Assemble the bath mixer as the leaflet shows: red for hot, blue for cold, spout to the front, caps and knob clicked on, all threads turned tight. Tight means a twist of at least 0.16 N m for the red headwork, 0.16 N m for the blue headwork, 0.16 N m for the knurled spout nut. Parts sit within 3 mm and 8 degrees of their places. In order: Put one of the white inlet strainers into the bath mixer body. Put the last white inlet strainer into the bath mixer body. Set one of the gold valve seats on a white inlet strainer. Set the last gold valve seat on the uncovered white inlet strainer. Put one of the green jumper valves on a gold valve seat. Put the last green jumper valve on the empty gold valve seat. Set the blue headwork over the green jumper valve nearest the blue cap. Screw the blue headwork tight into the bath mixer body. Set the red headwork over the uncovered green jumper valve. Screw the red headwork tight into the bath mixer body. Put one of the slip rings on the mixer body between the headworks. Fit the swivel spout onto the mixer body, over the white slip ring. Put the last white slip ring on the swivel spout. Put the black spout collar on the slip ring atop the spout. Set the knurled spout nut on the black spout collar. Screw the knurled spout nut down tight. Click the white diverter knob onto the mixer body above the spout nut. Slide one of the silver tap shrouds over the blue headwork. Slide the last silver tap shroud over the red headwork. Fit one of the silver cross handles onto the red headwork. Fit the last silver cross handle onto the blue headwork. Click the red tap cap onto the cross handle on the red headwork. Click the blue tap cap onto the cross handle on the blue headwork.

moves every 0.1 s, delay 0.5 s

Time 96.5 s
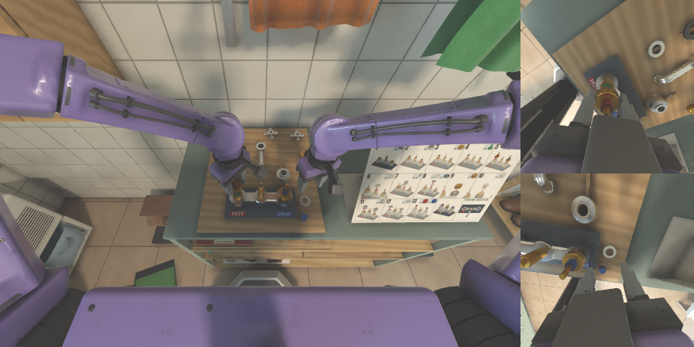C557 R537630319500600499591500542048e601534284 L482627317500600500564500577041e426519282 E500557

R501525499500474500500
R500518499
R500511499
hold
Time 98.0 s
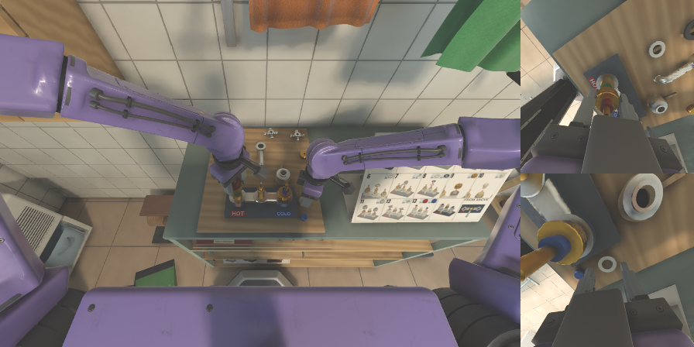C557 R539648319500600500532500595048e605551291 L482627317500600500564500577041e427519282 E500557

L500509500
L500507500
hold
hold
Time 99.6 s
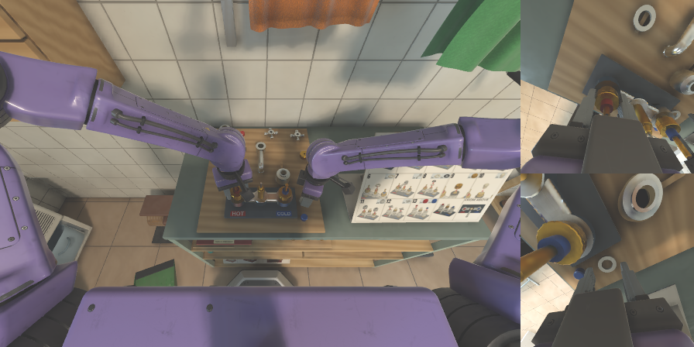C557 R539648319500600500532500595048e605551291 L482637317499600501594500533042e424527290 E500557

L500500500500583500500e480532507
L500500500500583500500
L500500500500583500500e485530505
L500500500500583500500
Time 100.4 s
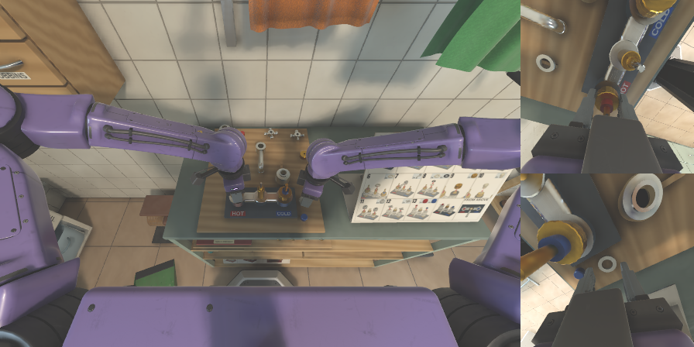C557 R539648319500600500532500595048e605551291 L482638317500600500510500400042e409546296 E500557

L500500500500583500500e491525501
L500500500500583500500
L500500500500583500500e495523501
L500500500500583500500
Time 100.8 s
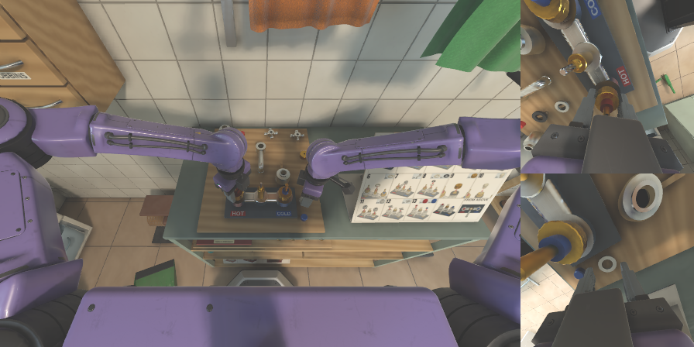C557 R539648319500600500532500595048e605551291 L482638317500600500431500427042e405554297 E500557

R500500500 L500500500500583500500e495523500
L500500500500583500500
L500500500500583500500e497524500
L500500500500579500500
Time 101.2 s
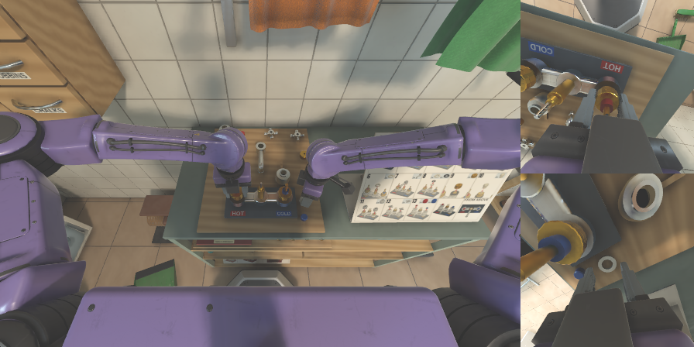C557 R539648319500600500532500595048e605551291 L482638317500600500400500504042e403561298 E500557

L500500500500560500500
L500500500500537500510
L500500500500517500508
hold
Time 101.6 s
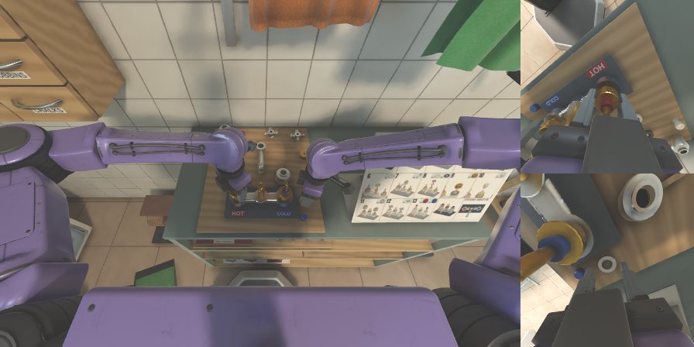C557 R539648319500600500532500595048e605551291 L482637317500600500437500578042e402567298 E500557

hold
hold
hold
hold
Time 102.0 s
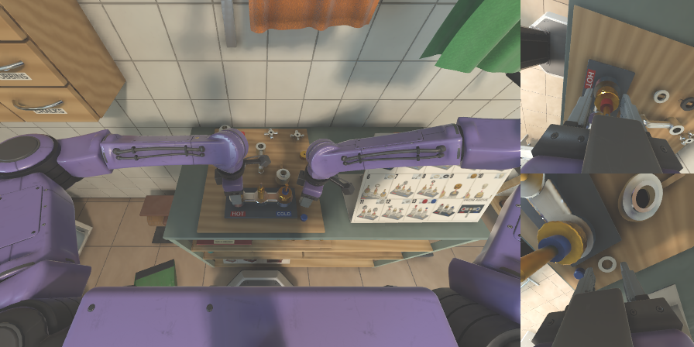C557 R539649319500600500532500595048e605551291 L482638317499600500492500600052e401573298 E500557

hold
hold
L500500500500475500500e500496500
L500499500500450500500
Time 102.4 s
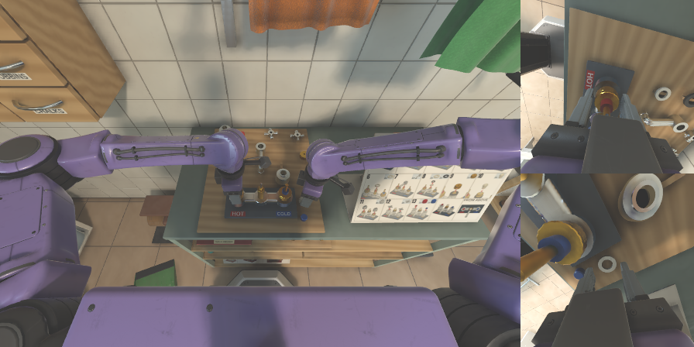C557 R538649319500600500532500595048e605551291 L481638317499600500495500600050e401573298 E500557

L500499500500428500500e501482500
L501499500500418500500
L501499500500415500500e502481500
L501500500500414500500
L500500500500413500500
L500500500500413500500e505477499
L500500500500413500500
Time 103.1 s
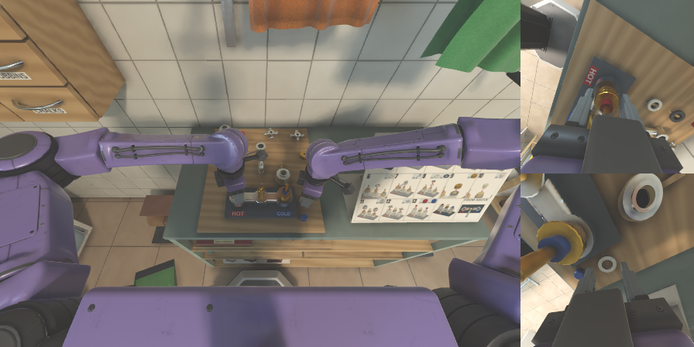C557 R539648319500600500532500595048e605551291 L481638317500600500460500592050e401570298 E500557

L500500500500413500500e505477498
L500500500500413500500
L500499500500413500500e509475498
L500499500500413500500
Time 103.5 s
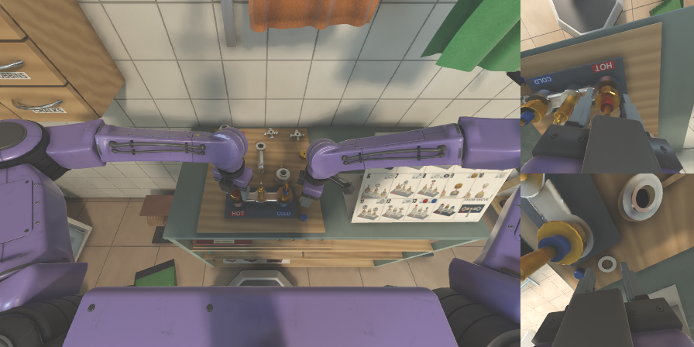C557 R538648319500600500532500595048e605551291 L482638317500600500404500529050e402564298 E500557

L500499500500413500500e512475497
L499500500500413500500
L499500500500413500500e514473495
L499500500500413500500
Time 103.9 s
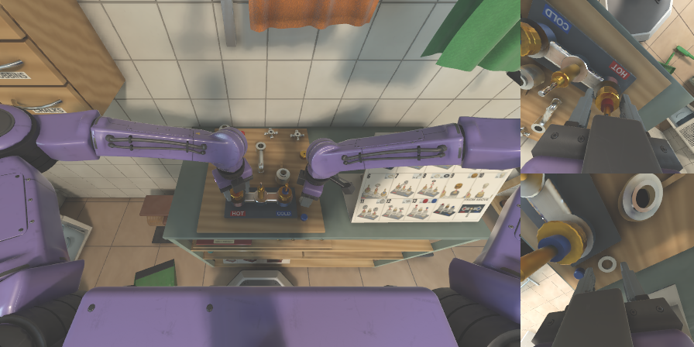C557 R538648319500600500532500595048e605551291 L482638317500600500418500443050e404556298 E500557

L500500500499413500500e519471494
L500500499499413500500
L500499500500413500500e523470491
L500499500500414500500
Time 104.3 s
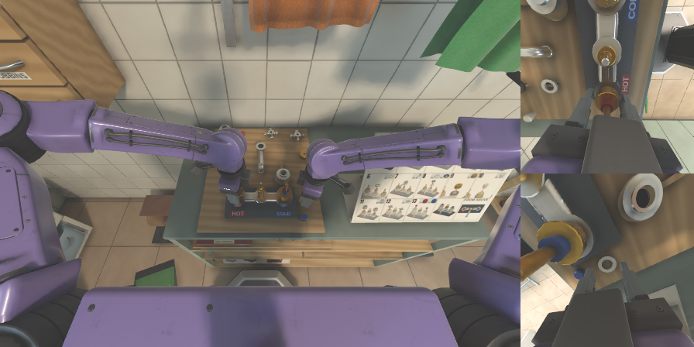C557 R538648319500600500532500595048e605551291 L482638317500600500493500400050e408549297 E500557

L500499500500414500500e527470488
L500500500500413500500
L500500500500413500500e533470486
L500500500500413500500
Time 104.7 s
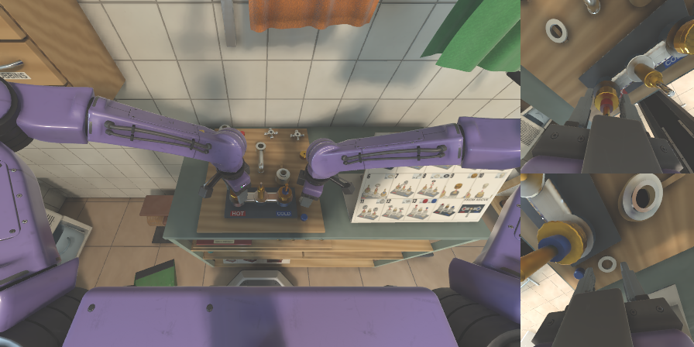C557 R539648319500600500532500595048e605551291 L482638317500600500573500432050e413540295 E500557

L500499500500413500500e536474483
L499500500500413500500
L499500500500421500487e543477479
L499500501500463500500
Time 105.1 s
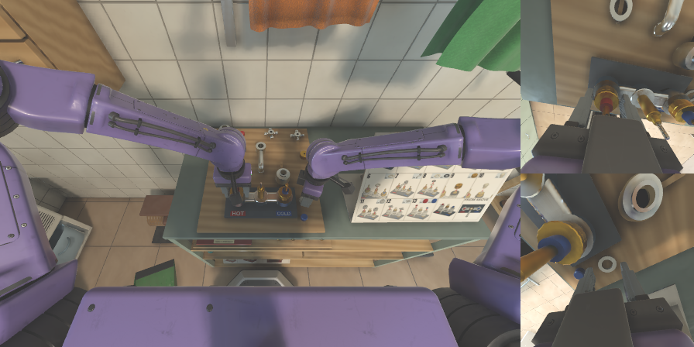C557 R539648319500600500532500595048e605551291 L482637317500600500599500513050e421530292 E500557

L499500500500512500500
L499500500500553500500
L499500500500575500495e466518516
L499500500501583500500
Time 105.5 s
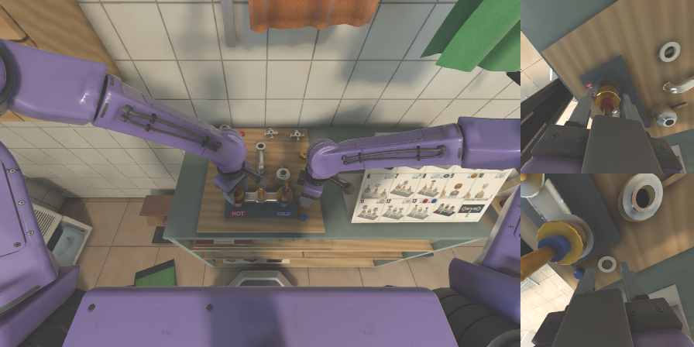C557 R538648319500600500532500595048e605551291 L482638317500600500551501586050e433522287 E500557

L500500500500586500500e458528519
L500500501500586499500
L500499501500587499500e461533516
L500499501500586499500
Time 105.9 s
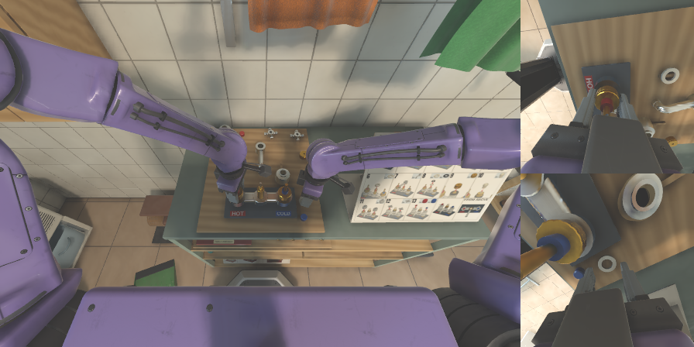C557 R538648319500600500532500595048e605551291 L481638317500600500536500593041e437520285 E500557

L500499501500587499500e467534512
L500499501500586499500
L501500501500587499500e473534510
L501500501500587499500
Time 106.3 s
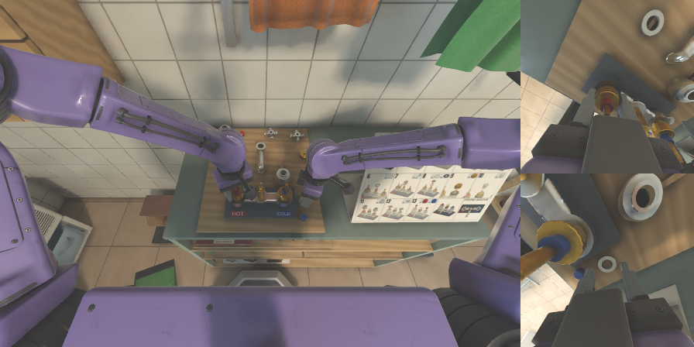C557 R538648319500600500532500595048e605551291 L482638317499600500594501533041e426527290 E500557

L501500501500587499500e479532508
L501500500500587499500e481531506
L501500500500586499500
L501500500500586499500e485530504
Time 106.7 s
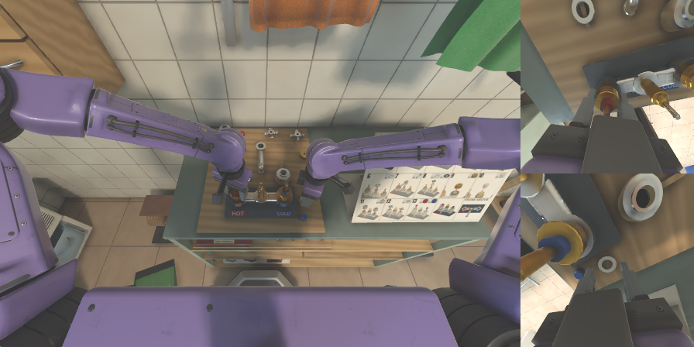C557 R539648319500600500532500595048e605551291 L481638317499600500585500448041e416536294 E500557

L501500500501587500500
L501500500501587500500e487529503
L501500500500587499500
L501500500500587499500e490528502
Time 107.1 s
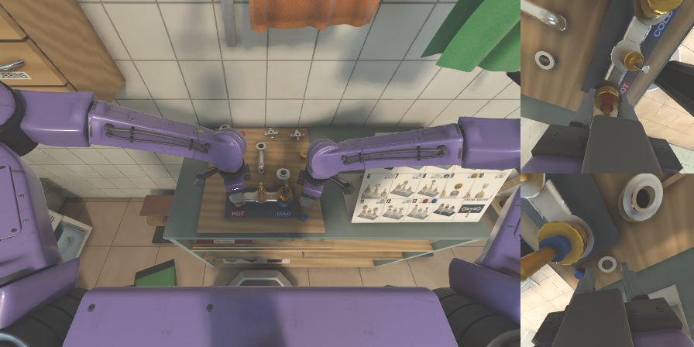C557 R539648319500600500532500595048e605551291 L481638317500600500513500401041e410545296 E500557

L501500500500587499500
L501500499500587499500e493526501
L500500499500587499500
L500500499500587499500e492525499
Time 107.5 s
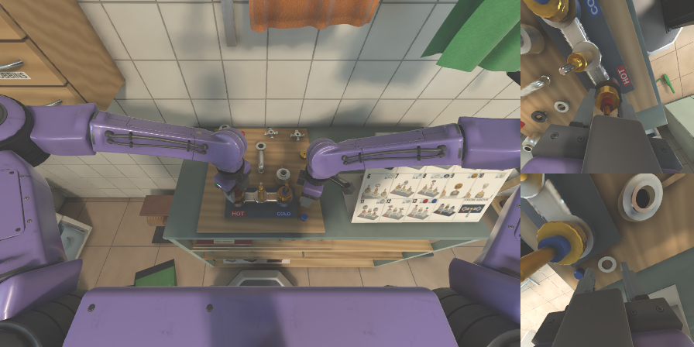C557 R539648319500600500532500595048e605551291 L481638317500600500431500428041e406553297 E500557

L500500500500587499500
L500500500500587500500e496525500
L500500500500583500500
L500500500500562500500
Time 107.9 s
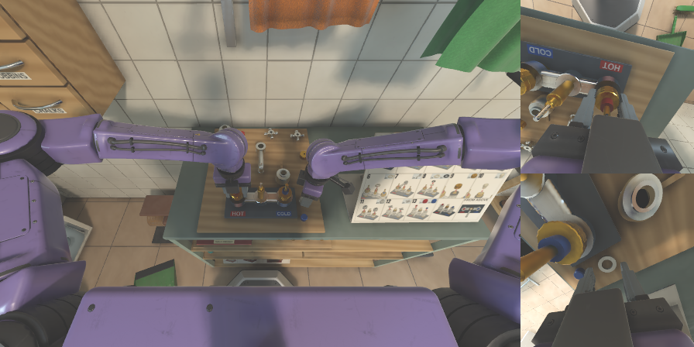C557 R539648319500600500532500595048e605551291 L482638317500600500400500508041e403561298 E500557

L499500500500538500510
L499499500500517500508
hold
hold
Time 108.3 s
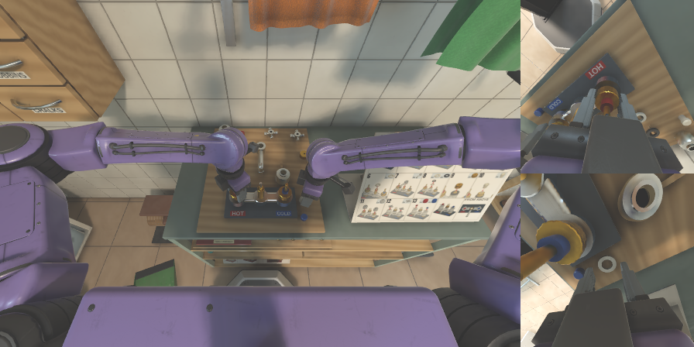C557 R538648319500600500532500595048e605551291 L482638317500600500444500583041e401567298 E500557

hold
hold
L500500500500475500500e500496500
L500500500500450500500
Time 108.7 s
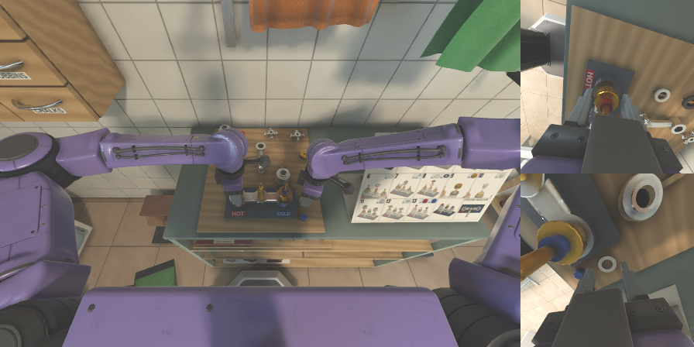C557 R538648319500600500532500595048e605551291 L482638318500600500494500600051e401572298 E500557

L500500500500428500500e501483500
L501500500500419500500
L501500500500415500500e503479500
L501500500500414500500
L500500500500413500500e504478499
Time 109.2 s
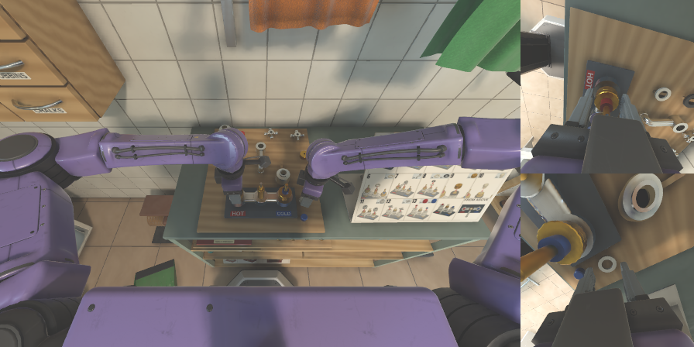C557 R538648319500600500532500595048e605551291 L481638317500600500492500600049e401571298 E500557

L500500500500413500500
L500500500500413500500e506478499
L500499500500413500500
L500499499500413500500e508476498
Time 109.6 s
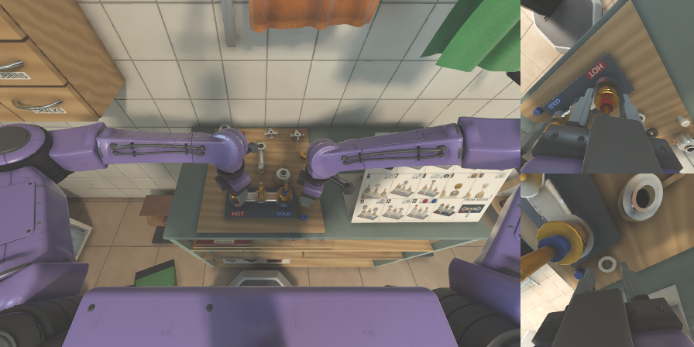C557 R539648319500600500532500595048e605551291 L482638317500600500426500567049e402566298 E500557

L500500500500413500500
L500500500500413500500e511475497
L500500500500413500500
L500499500500413500500e514473496
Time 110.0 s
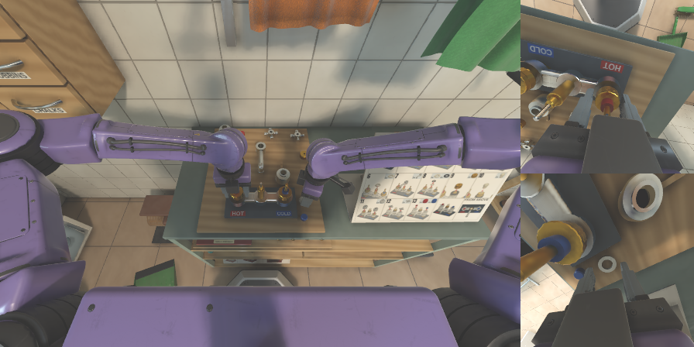C557 R539648319500600500532500595048e605551291 L482638317500600500401500484049e404559298 E500557

L500499499499413500500
L500499500499413500500e517472494
L500500500500413500500
L500500500500413500500e521470492
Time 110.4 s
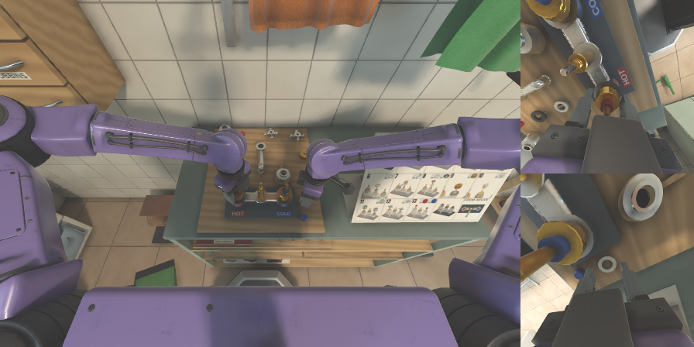C557 R539648319500600500532500595048e605551291 L482638317500600500450500413049e406552297 E500557

L500500500500413500500
L499500500500413500500e525470490
L499500500500413500500
L499500500500413500500e531470486
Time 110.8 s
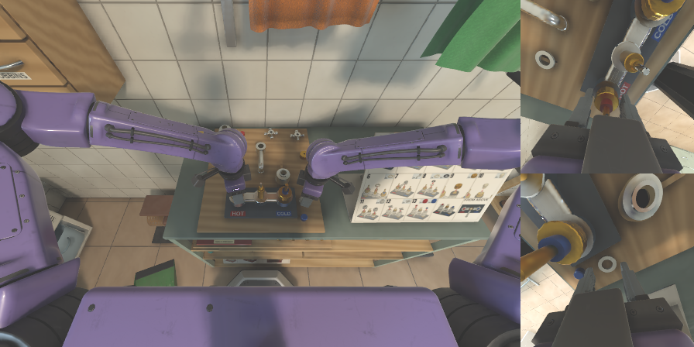C557 R538648319500600500532500595048e605551291 L482638317500600500536500407049e411543296 E500557

L500499500500413500500
L500499500500414500500e536473483
L500499500500414500500
L500500501500414500500e539478482
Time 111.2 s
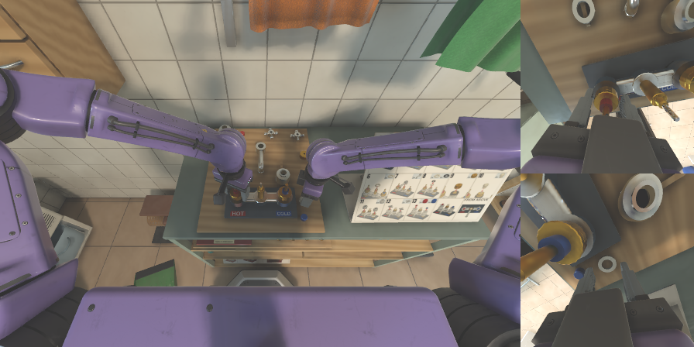C557 R538648319500600500532500595048e605551291 L482638317500600500595500470049e418534293 E500557

L499500501500421500487
L499500501500462500500
L499500500500511500500
L499500500500553500500
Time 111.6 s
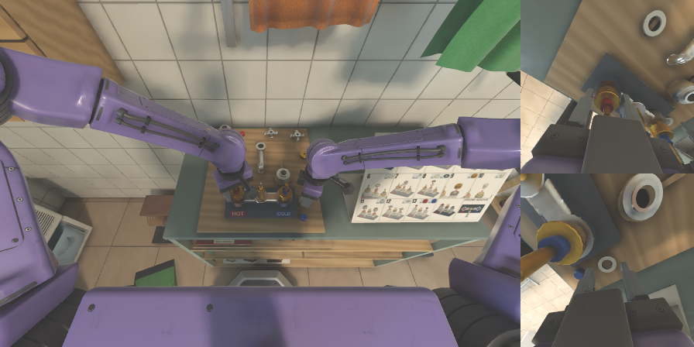C557 R539648319500600500532500595048e605551291 L482638317500600500583500555049e428525289 E500557

L499500500500575500500e466518516
L499500500501584500500
L499500501500586500500e459527518
L500500501500586500500
